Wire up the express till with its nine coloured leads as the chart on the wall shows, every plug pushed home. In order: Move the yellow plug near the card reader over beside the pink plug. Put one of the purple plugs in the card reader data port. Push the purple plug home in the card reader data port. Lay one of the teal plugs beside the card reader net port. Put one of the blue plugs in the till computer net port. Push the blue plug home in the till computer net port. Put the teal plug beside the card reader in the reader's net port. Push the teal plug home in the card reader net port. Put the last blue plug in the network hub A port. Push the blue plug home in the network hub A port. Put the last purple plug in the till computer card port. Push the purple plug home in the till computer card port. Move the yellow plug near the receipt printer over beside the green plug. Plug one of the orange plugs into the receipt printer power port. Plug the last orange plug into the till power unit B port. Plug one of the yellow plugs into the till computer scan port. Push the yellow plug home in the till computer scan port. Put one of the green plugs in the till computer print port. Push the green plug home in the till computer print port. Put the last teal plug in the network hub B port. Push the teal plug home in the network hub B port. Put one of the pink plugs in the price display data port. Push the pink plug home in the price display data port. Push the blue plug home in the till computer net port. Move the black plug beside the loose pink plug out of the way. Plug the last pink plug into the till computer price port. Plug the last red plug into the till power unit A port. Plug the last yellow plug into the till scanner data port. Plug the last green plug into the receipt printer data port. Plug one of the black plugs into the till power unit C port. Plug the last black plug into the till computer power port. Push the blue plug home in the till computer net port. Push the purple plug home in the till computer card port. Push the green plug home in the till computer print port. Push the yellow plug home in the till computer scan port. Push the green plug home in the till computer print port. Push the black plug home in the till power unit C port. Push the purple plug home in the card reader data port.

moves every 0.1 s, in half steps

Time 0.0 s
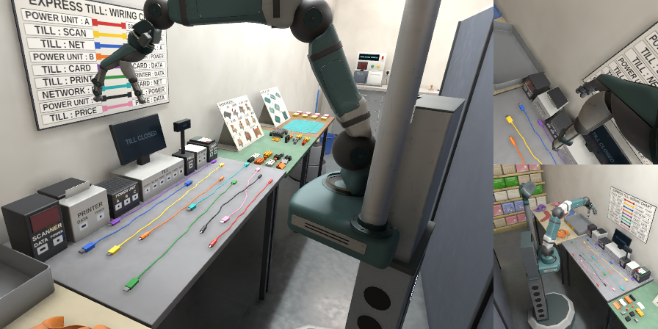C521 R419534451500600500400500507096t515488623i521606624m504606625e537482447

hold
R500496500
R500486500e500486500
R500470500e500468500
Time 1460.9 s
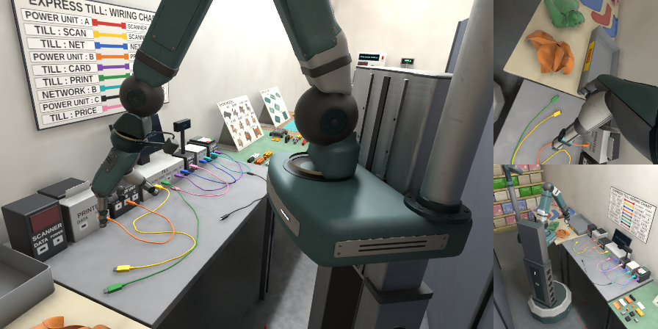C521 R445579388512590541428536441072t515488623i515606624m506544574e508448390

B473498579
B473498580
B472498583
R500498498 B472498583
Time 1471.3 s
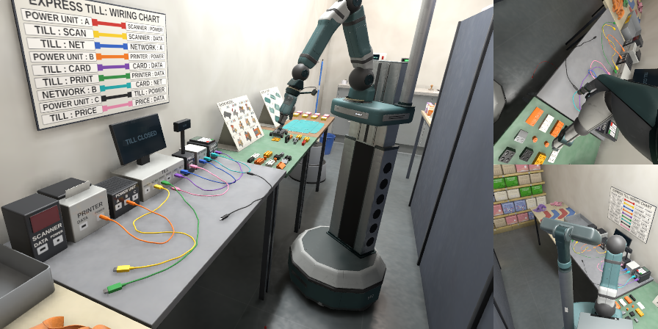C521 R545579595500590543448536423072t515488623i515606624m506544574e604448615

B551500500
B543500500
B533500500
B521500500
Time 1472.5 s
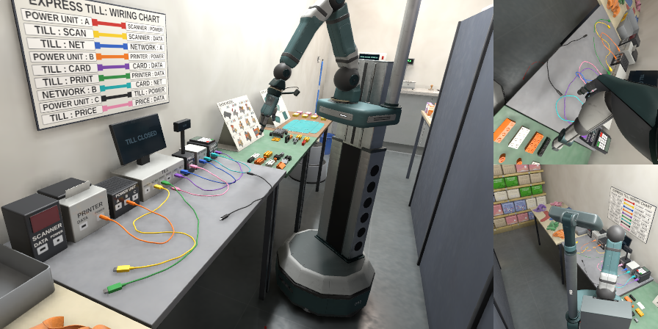C521 R527579585499590543448536423072t515488623i515606624m506544574e586448605

hold
R500502500
R500512500e500512500
R500528500e500528500
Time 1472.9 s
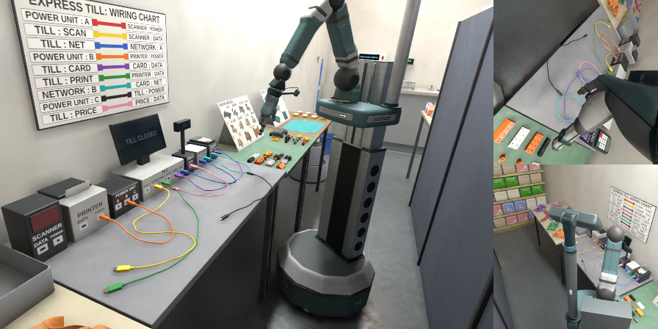C521 R527580585499590543448536423072t515488623i515606624m506544574e586449605

R500542500e500540500
R500550500e493546498
R500550500e493544498
R500544500e498542499
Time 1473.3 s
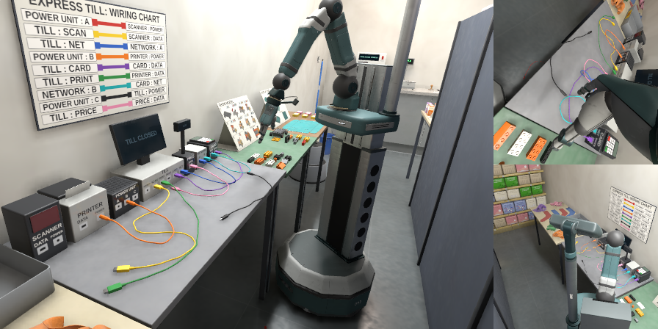C521 R527589585500590543448536423072t515488623i515606624m506544574e584458604

R500542500e500542500
R500540500e502542501
R500542500e500542500
R500540500e500540500
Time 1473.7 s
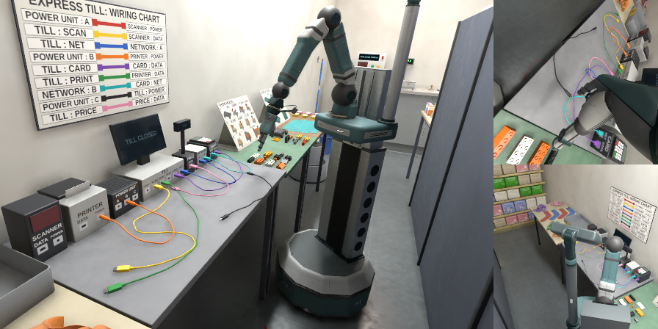C521 R527599585500590543448536423072t515488623i515606624m506544574e584467604

R500540500e500540500
R500536500e504540501
R500528500e512536505
R500514500e511522503
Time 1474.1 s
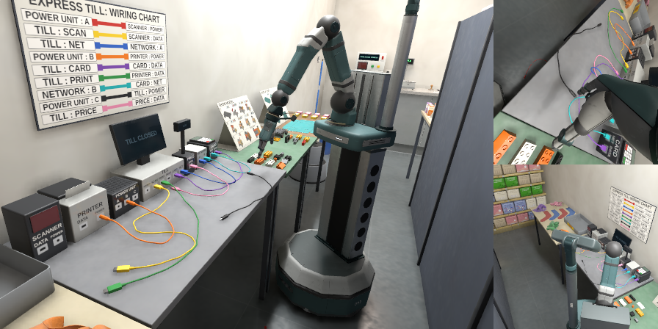C521 R527607585500590543448536423072t515488623i515606624m506544574e585475605

hold
hold
hold
R500502500
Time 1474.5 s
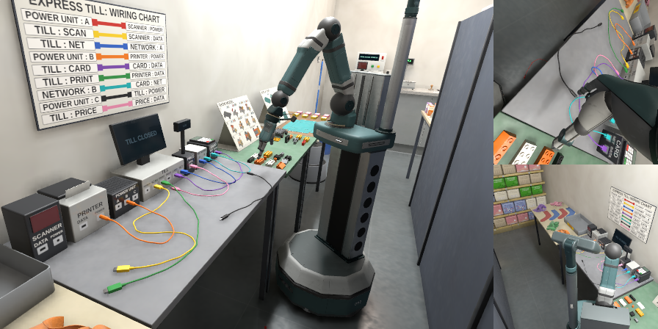C521 R527607585499590543448536423072t515488623i515606624m506544574e586476605

Rt500504501i500498501
R485504491499500502500t500515501i500488502
R468506479497498505500t500515500i500489501
R448508464498498507500t500512497i500488500
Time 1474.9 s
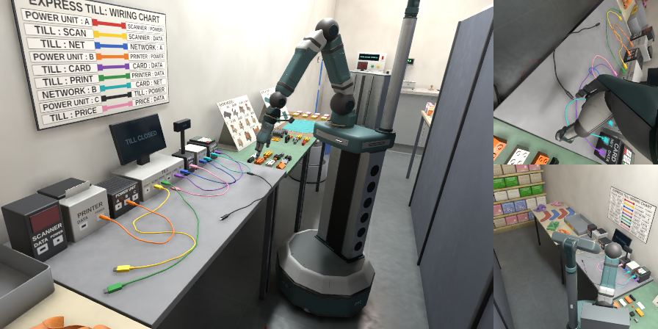C521 R522608582497591542448534422052t516502624i515594627m506544574e584477604

R435508452496496509500t500509492
R429508446494496510500t500512485i499491490
R428506444495496512500t500510485i500488482
R430506443495496512500t501511489i501489484
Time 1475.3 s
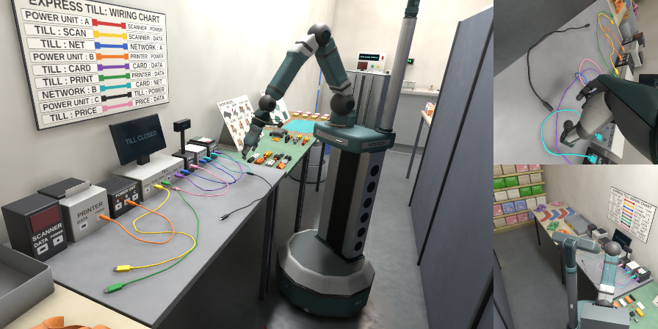C521 R506610571490592539447528420032t516515609i515580613m506544574e575483598

R430504441495496512500t501510495i501491490
R430504441493496512500i502490497
R430506441493496512500i501494499
R430506441495496512500t500501500i501495500
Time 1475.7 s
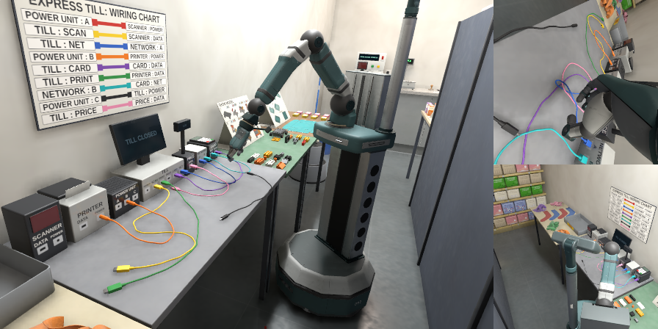C521 R490611559481592534448521417019t517524606i517570607m506544574e567490593

R430506441495496512500i500497500
R430504443493496512500
R430504443493496512500t500499500i500499500
R430504441495496512500t501505498i501495498m500500498
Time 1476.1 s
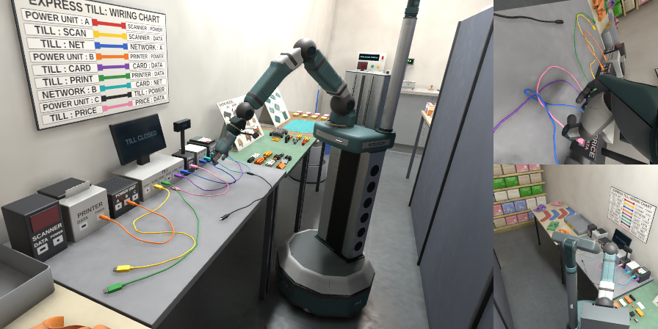C521 R477612548474592531448514415018t517523607i517568607m506544574e560499587

R430506441495496512500t500501500i500499500m500499500
R430508443493496514500t501506499i501495499m500500499
R429510446495496514500t500500501i499502501m500500501
R424514453497496511500
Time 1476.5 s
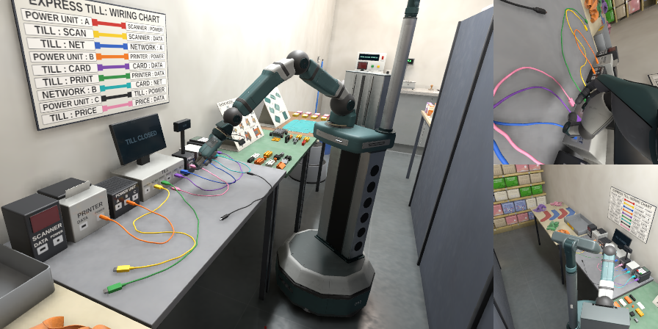C521 R459614535465590526450506413012t517527606i518565607m506543573e553510582

R420520462497498511500
R418526469497498511500
R418530477499500511500i500501500
R428530483498500509500
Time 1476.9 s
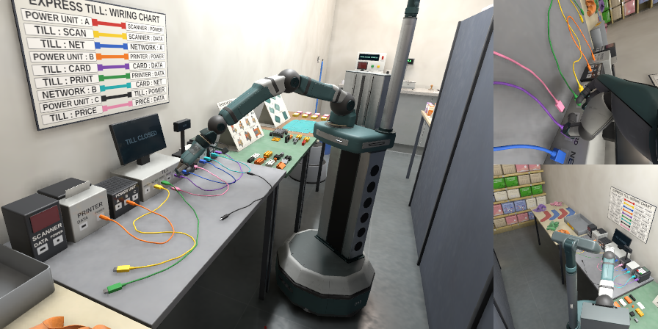C521 R441619528459588525451502413015t517526607i517568607m506544574e545529579

R444524489500500506500
R468512494
R487504497499500504500
hold
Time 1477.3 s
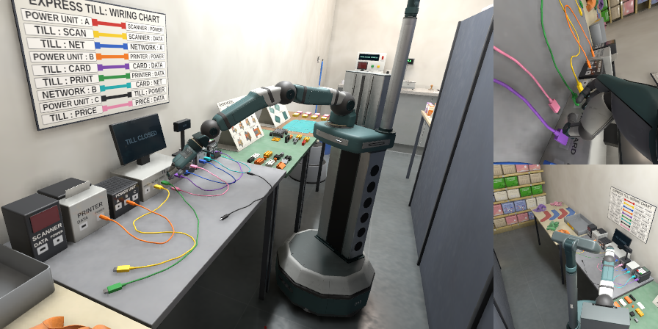C521 R435622527457587525451500413015t517526607i517568607m506544574e542541578

hold
R512490497500498500500
R523480492
R530472488498498499500
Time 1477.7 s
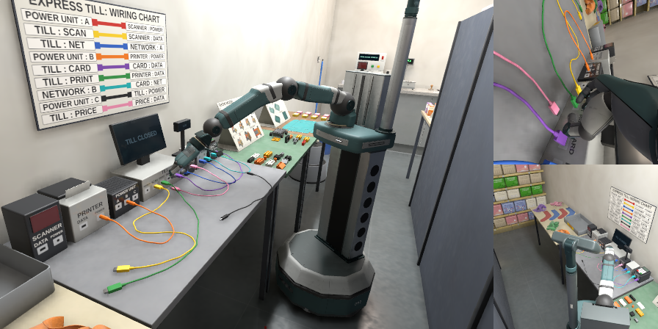C521 R438619526456587524452500412015t517526607i517568607m506544574e543537578

R532470488
R528472489
R524478490498500499500
hold
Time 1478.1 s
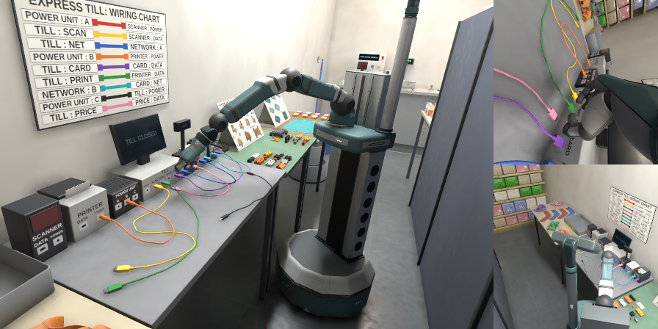C521 R444614524457587522452498412015t517526607i517568607m506544574e546528577

R503498497
R500500500
hold
Ri500500501
Rt501497504i499504506
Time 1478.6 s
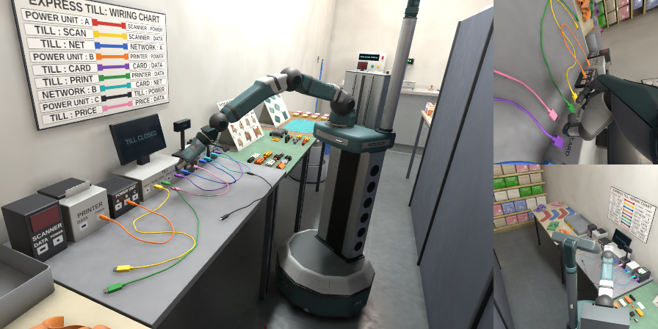C521 R444614524457588522452499412015t517526607i517568608m506544574e546527577

Rt501488513i498515515
Rt502474517i498529516
Rt500467512i499532509
Rt498474505
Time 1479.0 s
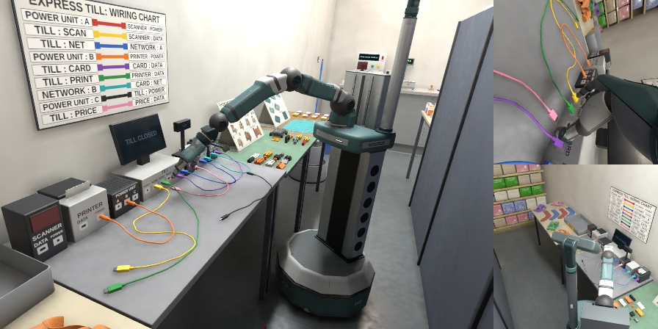C521 R444614524457588522452499412052t519503624i515596625m506544574e546527577

Rt497486500
Rt497494499
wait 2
Rt500505501i500490502
R500500500502500500500t500512502i500483502
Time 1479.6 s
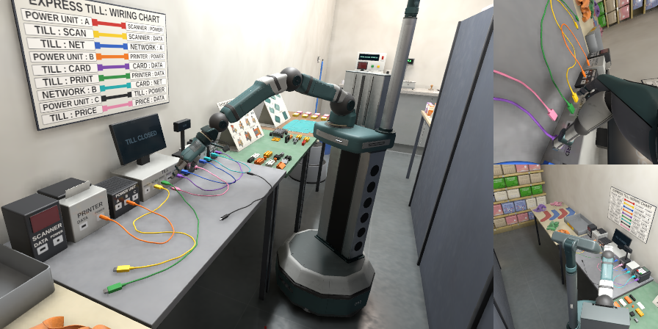C521 R444614524457588522452499412070t515489623i515604624m506544574e546527577

Rt500512501i500484501
Rt500513500i500489500
R500500500500500500500t500510500i500490500
Rt500511500i500488500
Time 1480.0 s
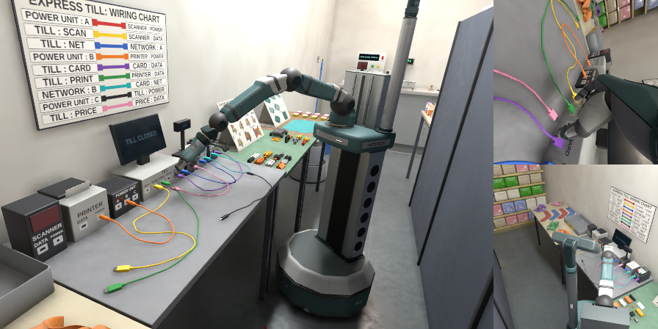C521 R444614524457588523452499412043t515506625i515584626m506544574e546527577

Rt500512500i500489500
Rt500511500i500488500
Rt500510500i500495500
Rt500509500i500494500
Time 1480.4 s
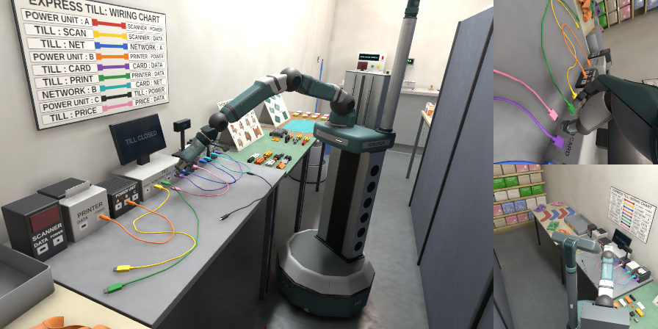C521 R444614524457588523452499412026t515517625i515572626m506544574e546527577

Rt500505500i500498500
Rt501511498i502484497m500500499
Rt500504500i500497500m500500501
Rt501514497i502486496m500500499
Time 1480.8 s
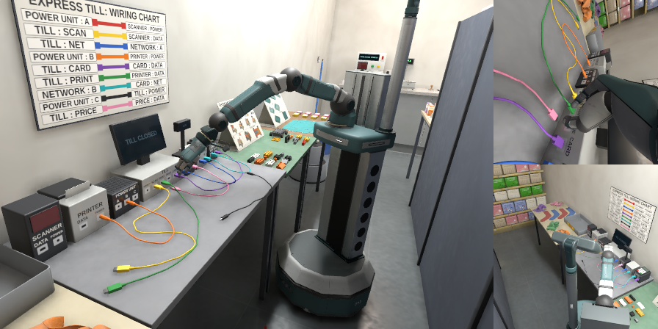C521 R444614524457588523452499412012t516527624i516563625m506543574e546527577

Rt499499501i499506501m500500501
Ri499505501
hold
R502500500
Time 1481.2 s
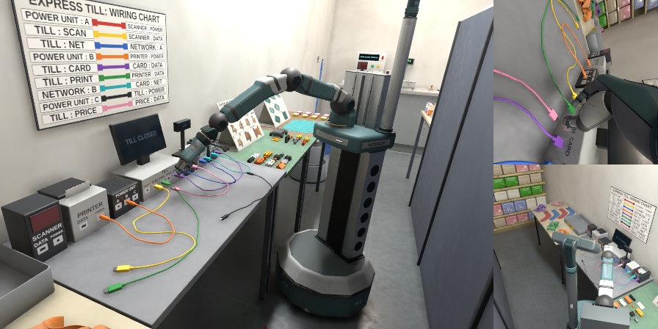C521 R444614524457588523452499412014t515526625i515567626m506544574e546527577

R505508497501494506500t500499500
R508518492504490509500
R508522490505488511500
R508522492505490511500
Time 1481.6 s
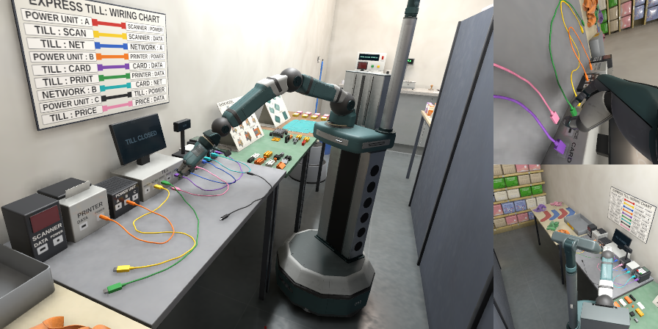C521 R445617522450584522458499409015t515526625i515567626m506544574e547528576

R505514497504494507500
hold
R502500500500500500500
hold
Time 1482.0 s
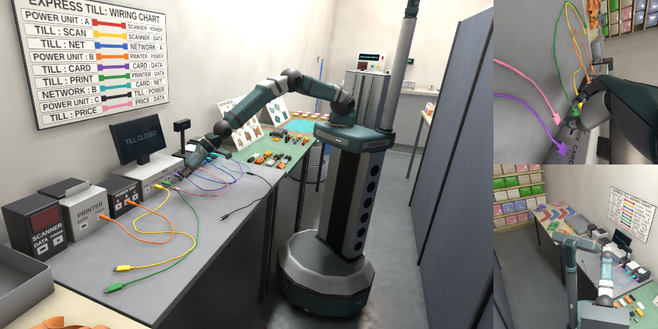C521 R446619522448583522460499408015t515526625i515567626m506544574e547528576

R498502499
R490514502
R483530506500502500500
R479536507
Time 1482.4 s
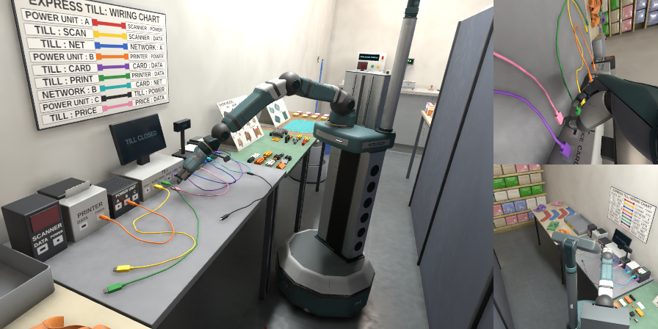C521 R443623522448583522459499409015t515526625i515567626m506544574e545531576

R477536508500502500500
R481530507
R485524506502500500500
R487518505
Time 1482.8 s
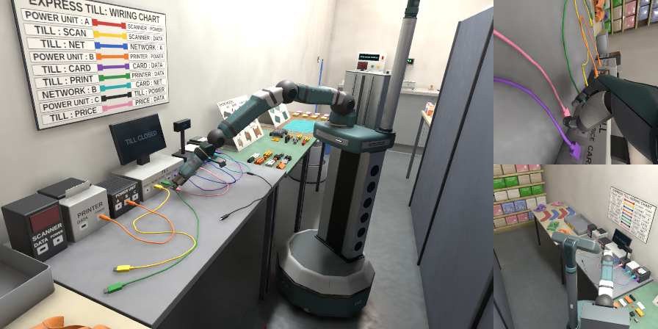C521 R439629524449583524459500409015t515526625i515567626m506544574e543540576

R489516505500500502500
R491514504
R495512503
R496506501
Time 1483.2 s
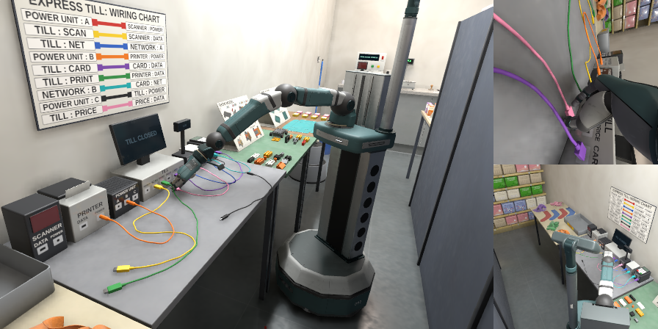C521 R438631524448582524459500409015t515526625i515567626m506544574e542544576

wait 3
R499502502
R499504502
hold
hold
Rt501506500i500495500
R500502500t500506500
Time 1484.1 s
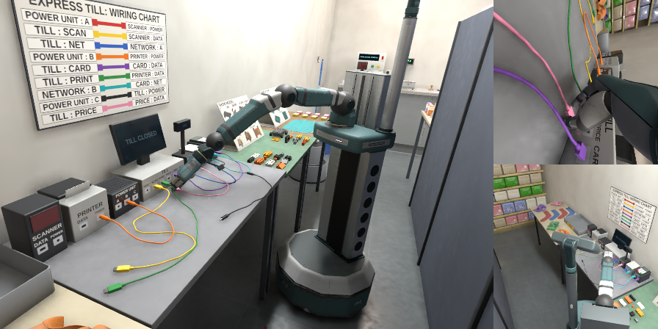C521 R438631524448582524459500409014t515526625i515567626m506544574e542544576

Ri500494500
Rt500506500i500494500
Ri501494500
Rt501505500i501493500
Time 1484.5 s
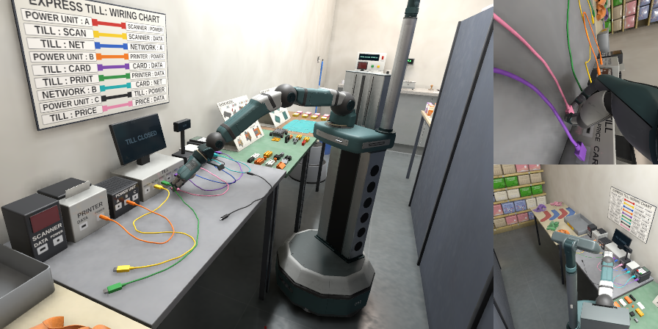C521 R438631524448582523458500409005t515532625i515562626m506543574e542544576

Rt501505498i501493498
Rt501510497i502488496m500500497
Rt501514496i502484495
Rm500500497
Rm500500497
Rm500500497
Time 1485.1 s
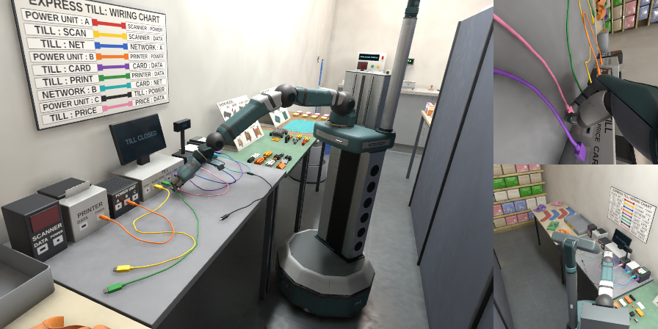C521 R438631524448582523458500409004t515533625i515559626m506544570e542544576

Rm500500497
hold
Rm500500497
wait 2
R502496501m500500497
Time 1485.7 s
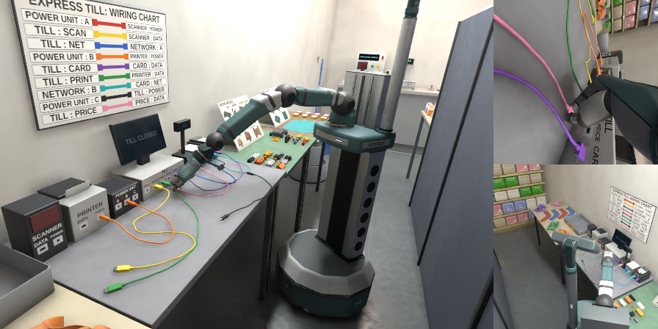C521 R438631524448582523458500409004t515533625i515559627m506544566e542544576

R506490499
R507484496t501513497i502488496m500500497
R507482496t501509497i501491497m500501498
R506490499500500498500t501508498i501492498m500501500
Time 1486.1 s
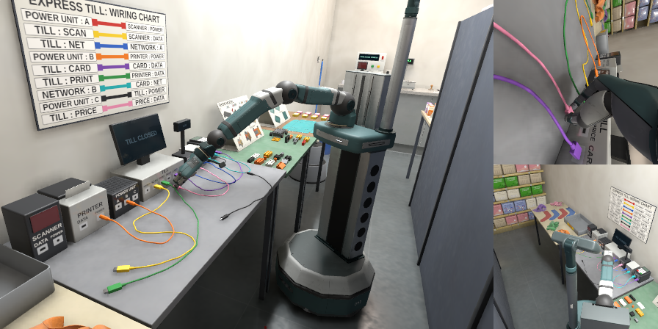C521 R439629524448582523459500409005t514532625i516559626m507544563e543540576

Rt501509498m500500502
R500498500m500499503
hold
hold
hold
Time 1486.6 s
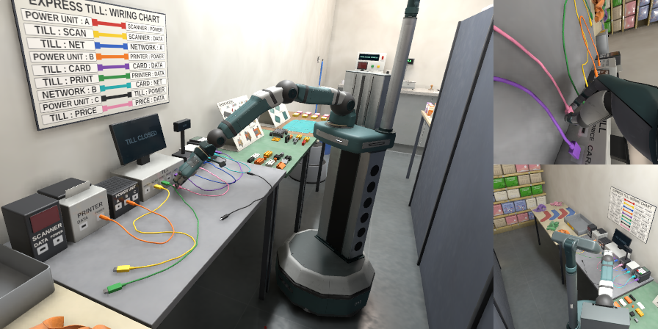C521 R439628524449583523459500409004t515533625i515560627m507544566e543540576

R500490502
R503482503
R501478506
R498482507500500500500
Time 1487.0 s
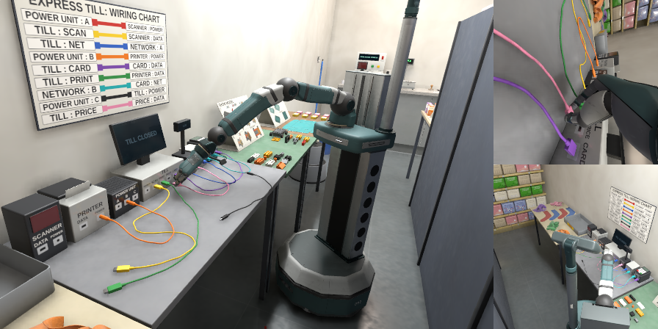C521 R440625524449583523458500409004t515533625i515560627m507544566e544537577

R494484508
R494486508502500500500
hold
R499496502
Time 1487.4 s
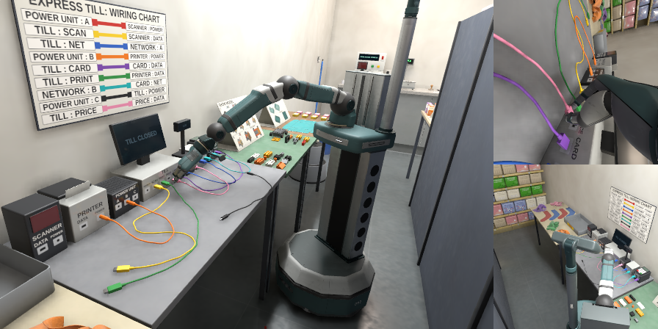C521 R439622525449582524458501409004t515533625i515560627m507544566e543535577

hold
hold
R502488500
R502478501
R506478507
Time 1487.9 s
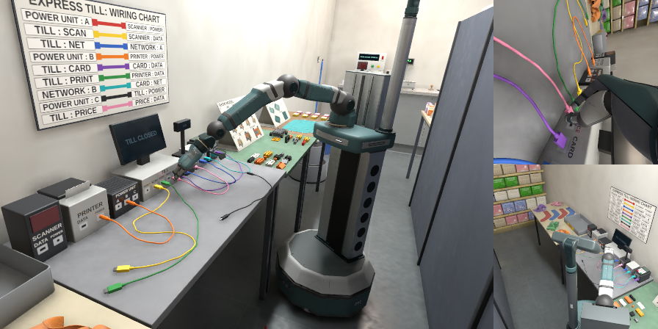C521 R439620525449582524458501409004t515533625i515560627m507544566e544533578

R507488513500500502500
R507494521
R507500527502500501500
R507502529502500501500
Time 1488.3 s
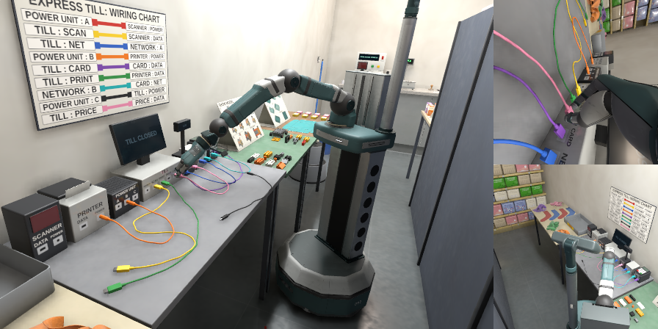C521 R440618530448581525458501409004t515533625i515560627m507544566e545528579

R507504527502500501500
R506504525502500501500
R501504522
R496506517
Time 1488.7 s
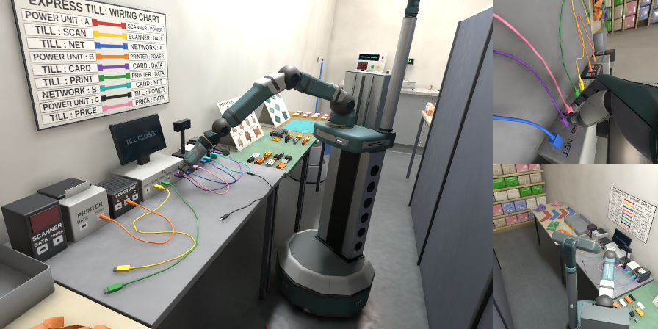C521 R442619535447580526458502409004t515533625i515560627m507544566e545525581

R492506510500500502500
hold
R498502500500500500500
hold
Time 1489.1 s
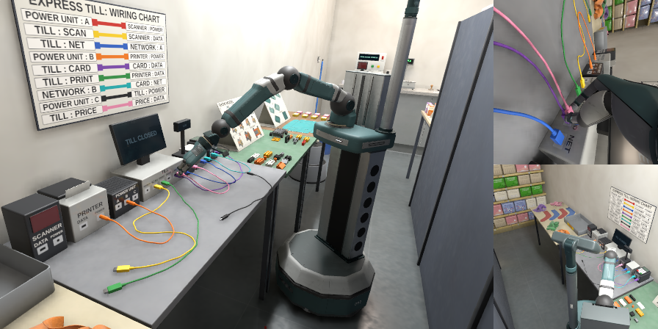C521 R441620536446580527458502409004t515533625i515560627m507544566e544526582

hold
R501500504
hold
R499502504
